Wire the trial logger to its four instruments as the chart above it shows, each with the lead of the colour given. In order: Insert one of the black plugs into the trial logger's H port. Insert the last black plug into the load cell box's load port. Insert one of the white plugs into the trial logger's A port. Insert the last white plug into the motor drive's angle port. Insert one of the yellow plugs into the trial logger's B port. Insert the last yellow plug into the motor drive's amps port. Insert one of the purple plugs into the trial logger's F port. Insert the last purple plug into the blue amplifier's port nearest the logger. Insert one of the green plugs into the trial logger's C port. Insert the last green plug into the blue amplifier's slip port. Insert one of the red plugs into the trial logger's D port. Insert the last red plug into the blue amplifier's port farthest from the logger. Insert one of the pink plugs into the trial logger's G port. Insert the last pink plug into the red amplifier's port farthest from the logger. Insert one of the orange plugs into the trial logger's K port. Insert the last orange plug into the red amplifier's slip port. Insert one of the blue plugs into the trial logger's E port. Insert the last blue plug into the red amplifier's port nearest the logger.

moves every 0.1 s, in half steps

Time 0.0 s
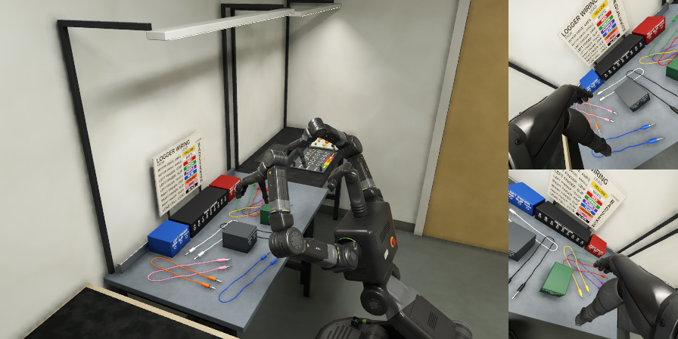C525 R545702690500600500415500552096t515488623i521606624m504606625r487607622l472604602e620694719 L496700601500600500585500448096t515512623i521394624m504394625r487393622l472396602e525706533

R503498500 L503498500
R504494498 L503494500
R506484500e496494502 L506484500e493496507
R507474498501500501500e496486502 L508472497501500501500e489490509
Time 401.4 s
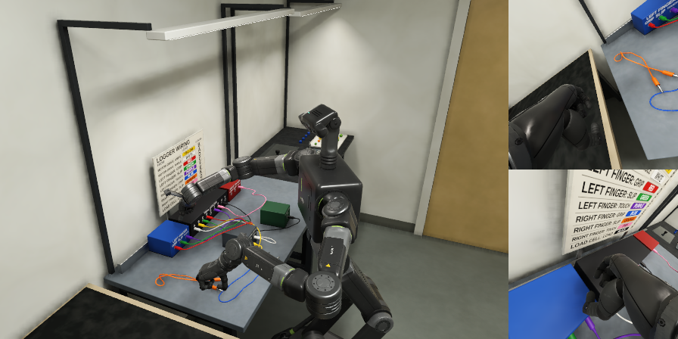C525 R409755652473596497488500599016t517525606i518569608m506543574r490540566l479539559e485703680 L461740515500600500597500477017t516475606i517431607m506456575r490460566l478461560e542692455

R505498494500492500500
R509500487500484500500
R516502477500470500500
R518502468500458500500
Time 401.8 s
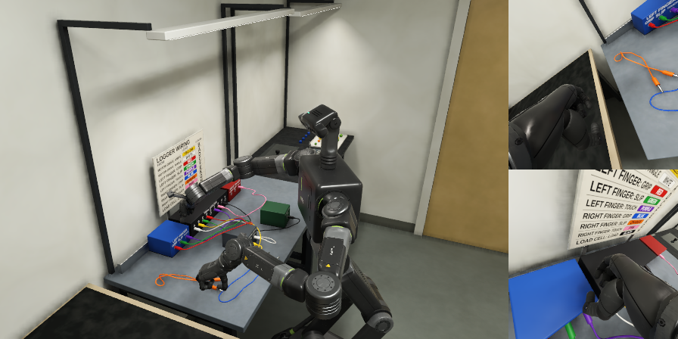C525 R411755649473596494477500597016t517525606i518569608m506543574r490540566l479539559e486703682 L461740514500600500597500477017t516475606i517431607m506456575r490460566l478461560e542692455

R523502456499446501500
R527504449499438501500
R530504446499434501500e523492537
R528504445499432501500e520488534
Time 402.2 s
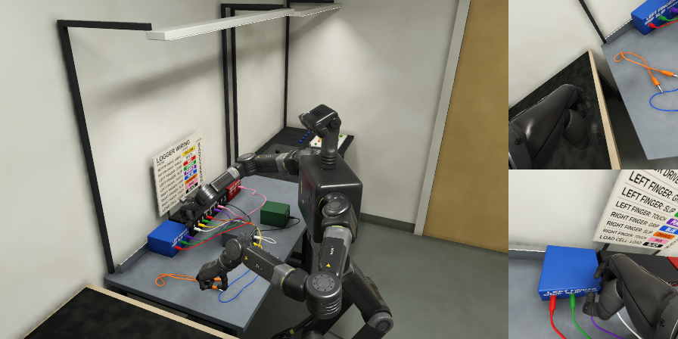C525 R416756639478596483440500580016t517525606i518569608m506543574r490540566l479539559e490703689 L461740515500600500597500477017t516475606i517431607m506456575r490460566l478461560e542692455

R527504446499432501500
R528506445500432500500
R528504445500432500500
R530504443497432500500
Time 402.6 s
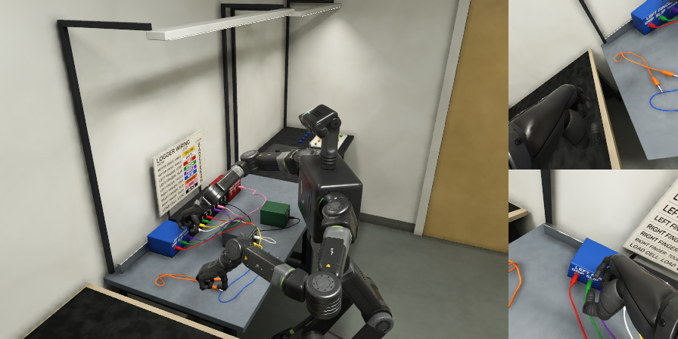C525 R422758625489596474407500537016t517525606i518569608m506543574r490540566l479539559e494702694 L461740515500600500597500477017t516475606i517431607m506456575r490460566l478461560e542692455

R530504446497434500500e509490514
R528504445497434500500e502486507
R527502443497434500500e497484503
R527504443499432499500
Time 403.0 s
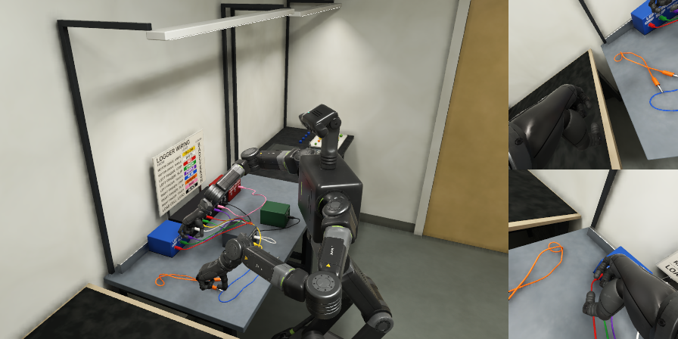C525 R428759613503596471400500491016t517525606i518569608m506543574r490540566l479539559e495699696 L461740515500600500597500477017t516475606i517431607m506456575r490460566l478461560e542692455

R527504443500432500500
R527504443499434501500
R528504442497434500500
R527504443499434499500
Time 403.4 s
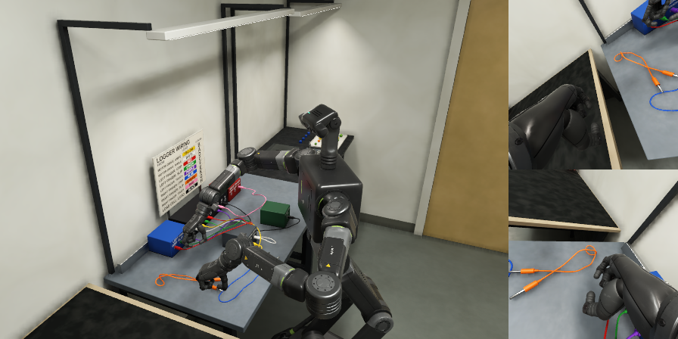C525 R434760602516596475416500446016t517525606i518569608m506543574r490540566l479539559e491697692 L461740515500600500597500477017t516475606i517431607m506456575r490460566l478461560e542692455

R528502442499432499500
R530504443500432500500
R531504442499432501500
R531504442497432500500
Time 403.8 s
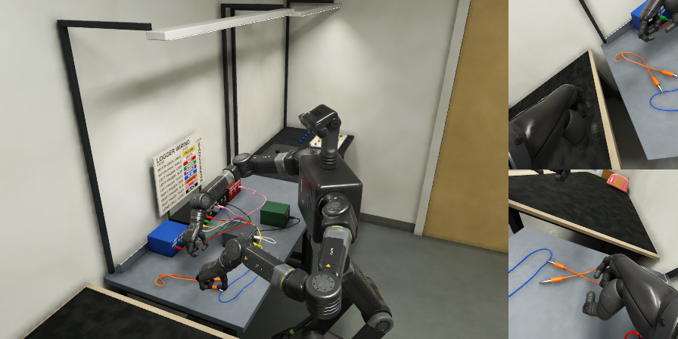C525 R440762590526595485450500414016t517525606i518569608m506543574r490540566l479539559e485700682 L461740515500600500597500477017t516475606i517431607m506456575r490460566l478461560e542692455

R531504442499432499500
R530504443500434500500
R527502446500440500500e474508415
R523502456500448500500
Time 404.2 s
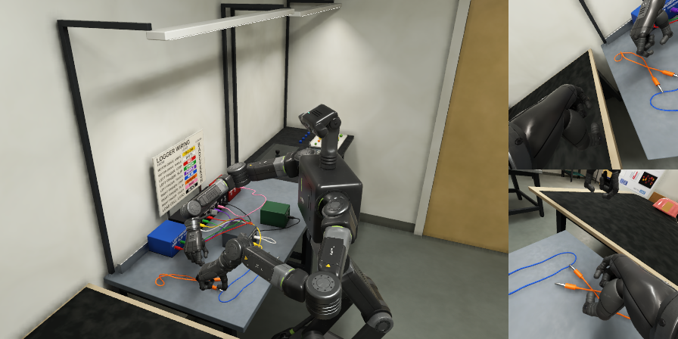C525 R446763579531595498492500400016t517525606i518569608m506543574r490540566l479539559e480705665 L461740514500600500597500477017t516475606i517431607m506456575r490460566l478461560e542692455

R517500469500462500500
R513500482500476500500
R507498493500488500500
R503498500
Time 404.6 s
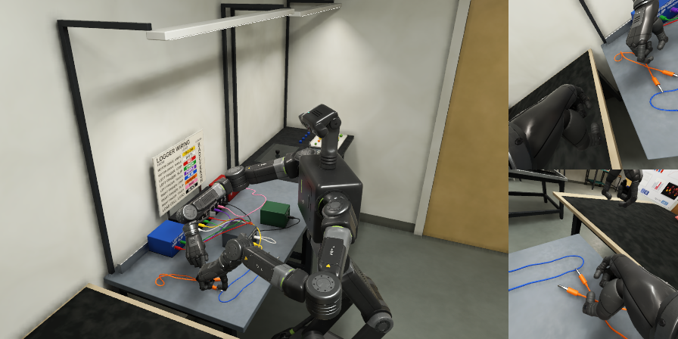C525 R448763575531595503508500400016t517525606i518569608m506543574r490540566l479539559e478705656 L461740514500600500597500477017t516475606i517431607m506456575r490460566l478461560e542692455

hold
hold
hold
R506506503
R511516502
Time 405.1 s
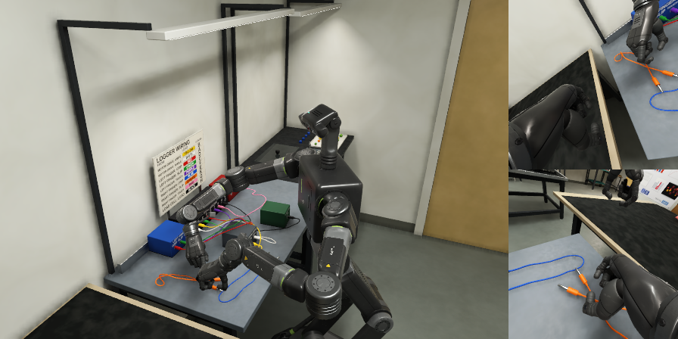C525 R448764575531595503508500400016t517525606i518569608m506543574r490540566l479539559e478706656 L461740514500600500597500476017t516475606i517431607m506456575r490460566l478461560e542692455

R519532503
R523544504
R527552506
R529552504499498501500
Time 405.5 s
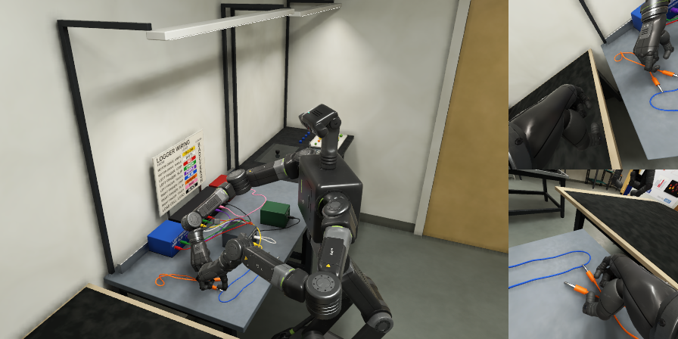C525 R453773576531595503508500400016t517525606i518569608m506543574r490540566l479539559e480710657 L461740514500600500597500477017t516475606i517431607m506456575r490460566l478461560e542692455

R526550504e509522502
R521546503
R513540504
R507532501t500503500i500497500
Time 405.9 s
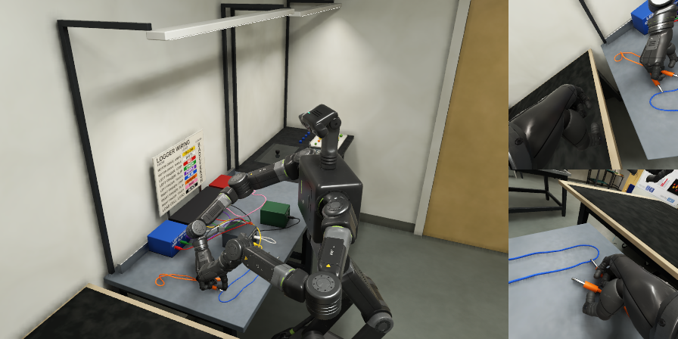C525 R456783576531595502508500400016t517525606i518569608m506543574r490540566l479539559e482715657 L461740514500600500597500476017t516475606i517431607m506456575r490460566l478461560e542692455

R501522501t500504499i500496499m500500499r500500499
R501514501t500502500i500498500m499500500r500499500
Rt500504499i500496499m500500499r500500499
R503502503t500508497i501492497m500500497r500500497l500500498
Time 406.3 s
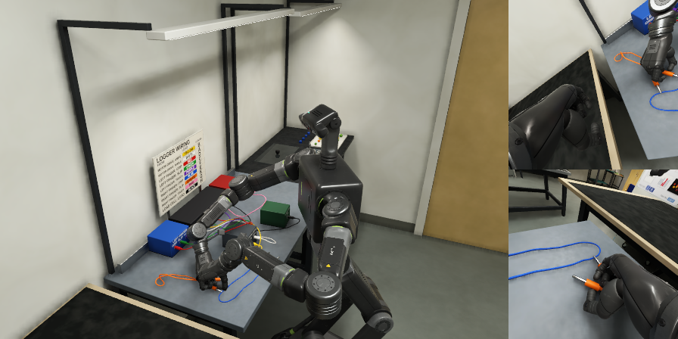C525 R456785576530595502508499400009t517529606i518564607m506543573r490540566l479539559e482717656 L461740514500600500597500477017t516475606i517431607m506456575r490460566l478461560e542692455

Rt501510496i502490496l501500497
Rt502514494i503487494m500500497r500500497
Rt503519491i504483491m500500497r500500497l501501497
Ri503483490m500500497
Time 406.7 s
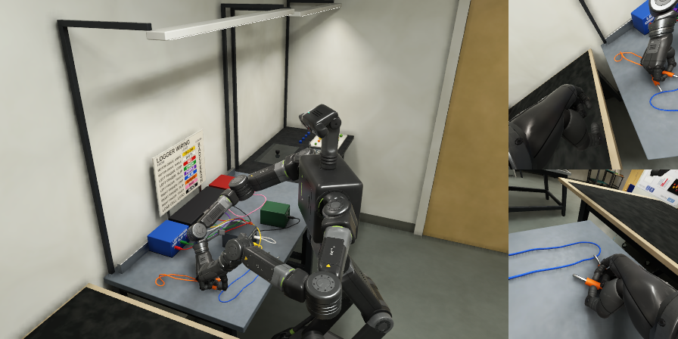C525 R456785576530595502509499400000t518536605i518559606m506543569r490540561l479539556e482717656 L461740514500600500597500477017t516475606i517431607m506456575r490460566l478461560e542692455

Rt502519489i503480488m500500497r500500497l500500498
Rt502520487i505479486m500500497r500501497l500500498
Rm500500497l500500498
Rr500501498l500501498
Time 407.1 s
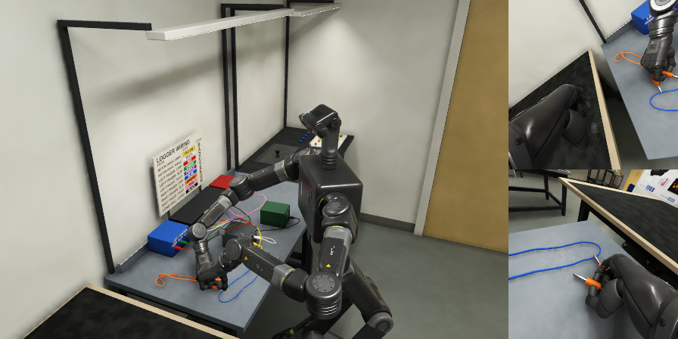C525 R456785576530595502508500400000t518537605i518559607m506543565r490541558l479540553e482717656 L461740514500600500597500476017t516475606i517431607m506456575r490460566l478461560e542692455

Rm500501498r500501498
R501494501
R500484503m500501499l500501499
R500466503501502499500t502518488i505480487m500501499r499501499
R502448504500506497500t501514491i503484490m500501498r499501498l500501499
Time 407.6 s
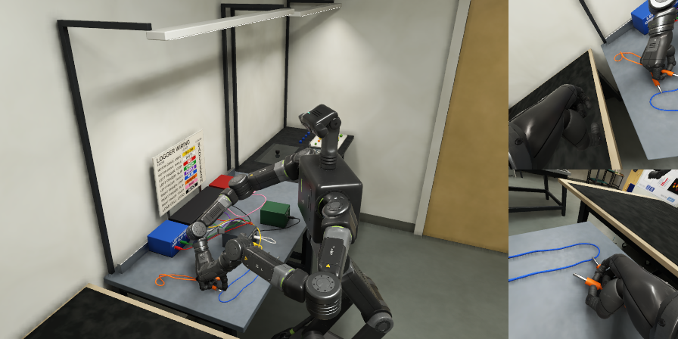C525 R456784576531595503508500400000t518537605i518559607m506544563r490542557l478541552e482715657 L461740514500600500597500477017t516475606i517431607m506456575r490460566l478461560e542692455

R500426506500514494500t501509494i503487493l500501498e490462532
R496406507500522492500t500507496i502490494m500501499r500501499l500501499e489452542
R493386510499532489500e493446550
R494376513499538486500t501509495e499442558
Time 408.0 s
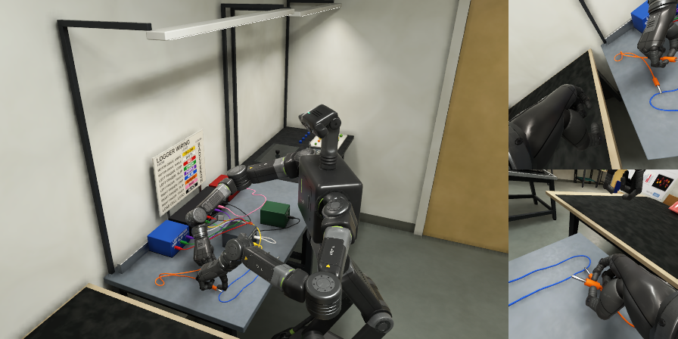C525 R456765577536593498493500400001t517536606i520558607m506546562r490543555l478542550e480707665 L461740514500600500597500476017t516475606i517431607m506456575r490460566l478461560e542692455

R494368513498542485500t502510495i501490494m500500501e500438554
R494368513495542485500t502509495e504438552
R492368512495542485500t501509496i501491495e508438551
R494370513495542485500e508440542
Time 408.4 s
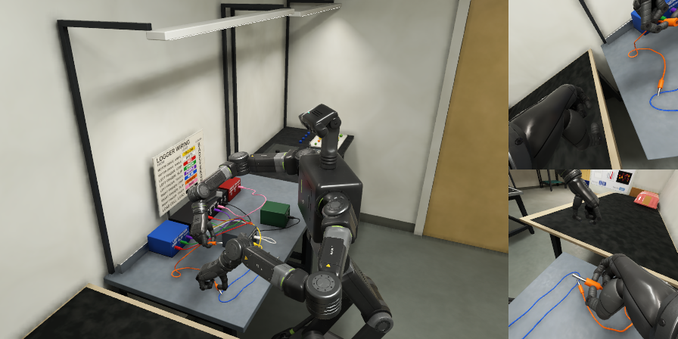C525 R454738579542589484464500407001t518536605i519558607m506546563r490543555l478542550e481694676 L461740514500600500597500476017t516475606i517431607m506456575r490460566l478461560e542692455

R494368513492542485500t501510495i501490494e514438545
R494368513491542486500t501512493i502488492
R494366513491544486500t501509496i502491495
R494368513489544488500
